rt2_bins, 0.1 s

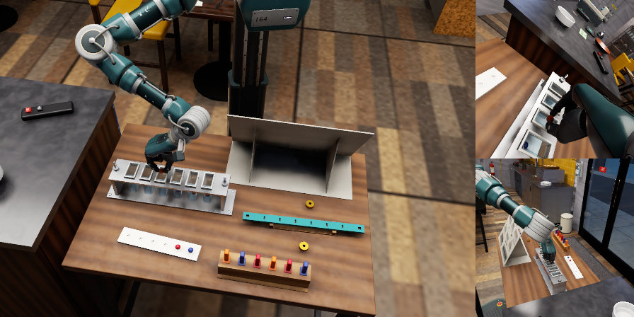R 334 -350 123, 0 0 -100, -31 -95 0, 3, tips 15 34 124, 16 59 126, 7 44 68, -10 41 60, -22 40 54. Base. Camera 1160 -298 1099, -64 14 -75, 17 98 4

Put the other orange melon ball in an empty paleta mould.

0 128 128 127 128 128 128 254 128 128 128 128 128 128 128 128 128 128 128 128 128 128 128 128 128 128
